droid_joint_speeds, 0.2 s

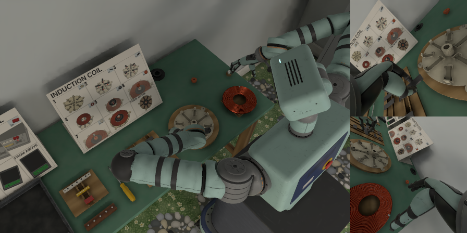R joints 99 95 -103 133 -126 39 -150, 434 -239 911, 0 0 -100, 82 57 0, 81, tips 13 -10 103, 20 89 104, 5 90 105. L joints 84 64 -99 139 59 -97 143, 401 168 824, -1 0 -100, -99 -10 1, 4, tips 13 -28 104, 13 -52 105, 5 -37 57. Torso joints 203. Base. Camera -51 561 1960, 41 -35 -84, -65 -76 0

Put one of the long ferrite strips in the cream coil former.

[0.01, 0.00, 0.00, 0.00, 0.01, 0.00, -0.01, 0.00, 0.000, 0.000, 0.000, 0.000, 0.000, 0.000, 0.000, 0.000, 0.000, 0.21, -0.87, 0.13, -0.45, 0.46, -0.33, 0.24, 1.00, 0.000, 0.000, 0.000, 0.000, 0.000, 0.000, 0.000, 0.000, 0.000, -0.001, 0.000, 0.000, 0.00]
